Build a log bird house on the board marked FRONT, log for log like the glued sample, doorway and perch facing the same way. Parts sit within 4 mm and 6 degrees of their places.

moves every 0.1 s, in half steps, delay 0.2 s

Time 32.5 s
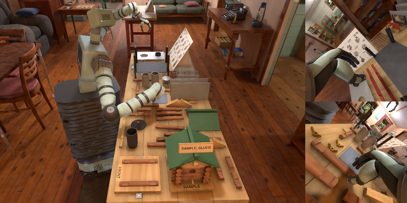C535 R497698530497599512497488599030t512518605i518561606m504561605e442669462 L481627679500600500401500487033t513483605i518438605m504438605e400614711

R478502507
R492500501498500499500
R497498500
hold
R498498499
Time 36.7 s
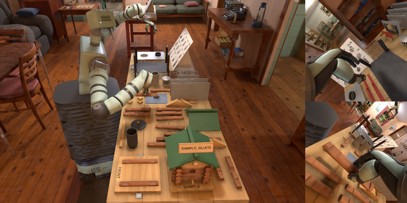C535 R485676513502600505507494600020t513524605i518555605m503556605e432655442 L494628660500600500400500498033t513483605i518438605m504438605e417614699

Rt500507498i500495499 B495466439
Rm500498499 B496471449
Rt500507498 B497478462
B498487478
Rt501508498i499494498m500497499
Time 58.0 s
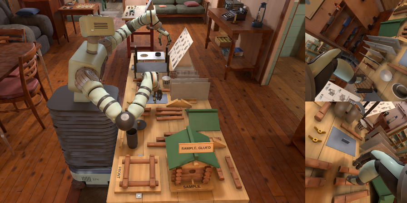C535 R504686519502599485547512588030t513518604i518561605m503561605e464661438 L516627604500600500403500525033t513483605i518438605m504438605e452614663

R505518627492470494500e547512620
R507518625490468493500e538508623
R507518625491468491500e527504625
R505518624493470493500e514500625
R502516614493472493500
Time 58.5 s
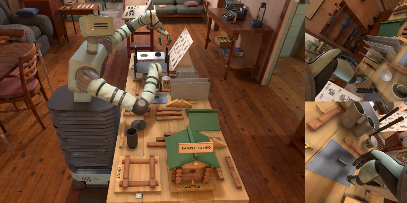C535 R507691553511597478521520596030t513518604i518561605m503561605e480664470 L516628604500600500403500525033t513483605i518438605m504438605e452614663

R501518599493474493500
R499518573495480494500
R499516546498488496500
R499508522500494497500
R498500506
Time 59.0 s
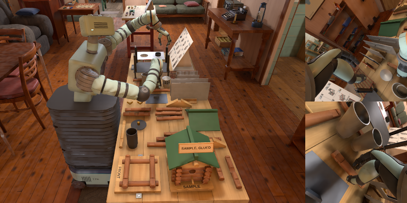C535 R509697579520595474501526596030t513518604i518561605m503561605e481662498 L516627604500600500403500525033t513483605i518438605m504438605e452614663

hold
hold
R497508498501498498500
R495520497503498500500
R496526495
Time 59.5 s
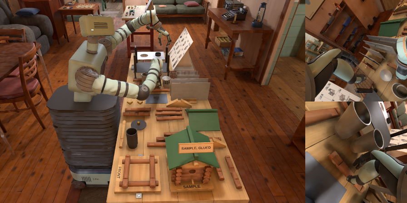C535 R509698581521594474499526596030t513518604i518561605m503561605e481662501 L516627604500600500403500525033t513483605i518438605m504438605e452614663

R497528493501500498500
R498520496
R497510498
R498504499
hold
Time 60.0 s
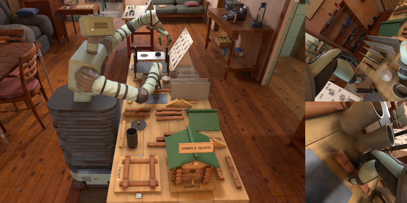C535 R509705580522594475499525597030t513518604i518561605m503561605e479667500 L516627604500600500403500525033t513483605i518438605m504438605e452614663

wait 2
Rt500505500i500496500m500495500
hold
R498500496t500505500m500495500
Rt500503500i500497500m500497500
Rt501509498i500496499m500497499
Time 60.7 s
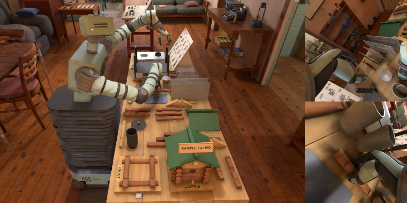C535 R509706580522595476499525597024t513521604i518558605m503558605e479667500 L516627604500600500403500525033t513483605i518438605m504438605e452614663

Rt502519494i500490497m500494497
Rt503526490i499486495m500492496
R498498499t502523491i499487496
Rt502523492i499486496m501491498
Rt502520493i500488497m501492498
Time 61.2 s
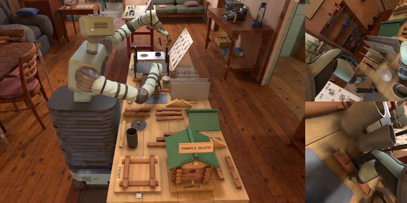C535 R509706580522595476499525597019t513524604i518556604m503556605e479667500 L516627604500600500403500525033t513483605i518438605m504438605e452614663

Rt502522492i500486496
Rt502520493i500488496
R498486499t502518495i500490497m500493498
R498462499t501515495i500491497m500494498
R498430499t501509498i499495499m500496499
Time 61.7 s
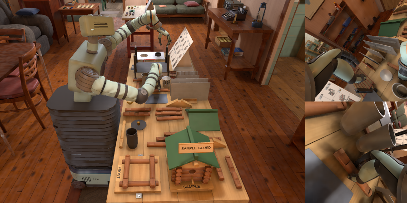C535 R509706580522594476499525597019t513524604i518555605m504556605e479667500 L516627604500600500403500525033t513483605i518438605m504438605e452614663

R498400499t501508498i499496499
R497382498m500497499
R496374495t500510498i500495499
R494376481t500511497i500494498m500496498
R494384457t501514496i500492498m500495498
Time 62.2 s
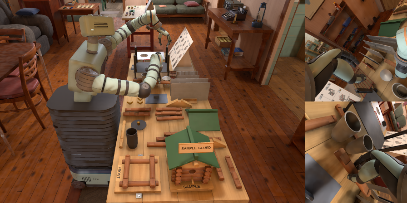C535 R509686580522594476499525597020t513523604i517556605m503556606e483656500 L516627604500600500403500525033t513483605i518438605m504438605e452614663

R488406427t501513496
R484438398t501515496i500491498m500494498e510478417
R483466380m500493498
R482484374i499490497
R480490373i499491497
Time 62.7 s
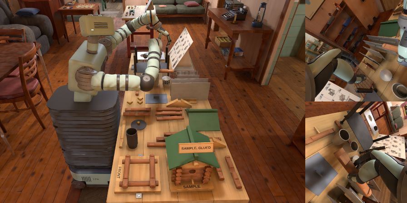C535 R506659566523594476499525597020t513524604i518556605m503556605e488640488 L516627604500600500403500525033t513483605i518438605m504438605e452614663

R479492374t501514496m501494498e472506387
R480492373t501513496i500493498m501495498e462508392
R480492373t501512496e450506391
R480494373t500512497e439504393
R479496372498500503500e429504396
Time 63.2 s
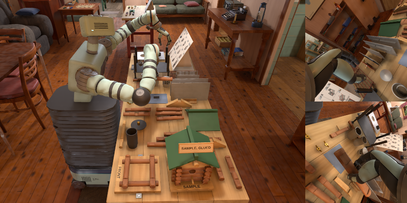C535 R502656532523594477499524597020t513523604i517555605m503555605e481641456 L516627604500600500403500525033t513483605i518438605m504438605e452614663

R480498373t501514496i500492498e422504403
R480500373t501515496e412502410
R480502373499500502500e403500419
R480502373e398496430
R480504373e399496442
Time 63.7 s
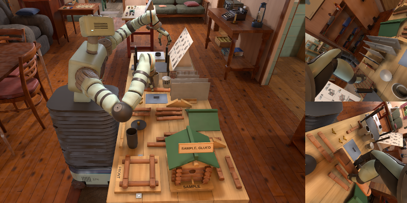C535 R496655497522595477498524597020t513523604i518555605m504556605e461642428 L516627604500600500403500525033t513483605i518438605m504438605e452614663

R479506374e402498455
R479510374t501513496i499493498e411506466
R479510374e423516477
R480512373496500502500e433520484
R480514373e444518489
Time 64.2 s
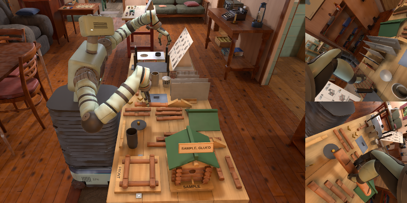C535 R491657463522595478498523597020t513523604i518555605m504556605e433643413 L516627603500600500403500525033t513483605i518438605m504438605e452614663

R479514374e456516493
R481514376496500502500
R479516374e465492494
R478518376e467478494
R478518376e481478496
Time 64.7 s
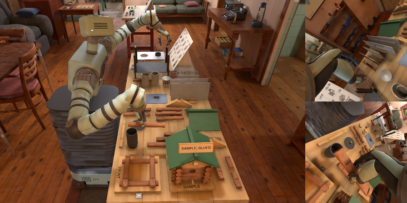C535 R486661429522595478497523597020t513523604i518556605m504556605e418648410 L516627603500600500403500525033t513483605i518438605m504438605e452614663

R478520376497500500500e492476497
R479536384e503490500
R482560398
R486580424
R488592455
